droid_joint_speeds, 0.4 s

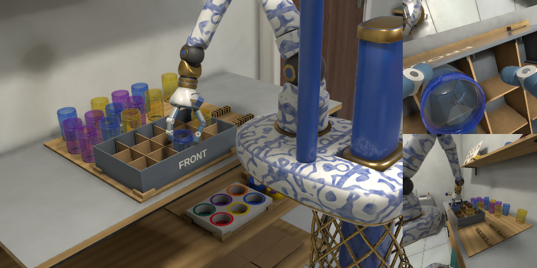R joints 13 31 33 129 18 25 -45, 373 194 124, -10 39 -91, 72 66 20, 83, tips 0 -52 147, 39 22 146, -45 26 147. Torso joints 589. Base. Camera -712 1104 803, 66 -61 -43, -70 -72 -5

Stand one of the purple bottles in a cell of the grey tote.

[0.02, -0.24, 0.01, -0.04, 0.06, 0.21, 0.15, 0.42, 0.000, 0.004, 0.000, 0.008, 0.005, 0.002, 0.000, 0.000, 0.000, 0.000, 0.000, 0.000, 0.000]
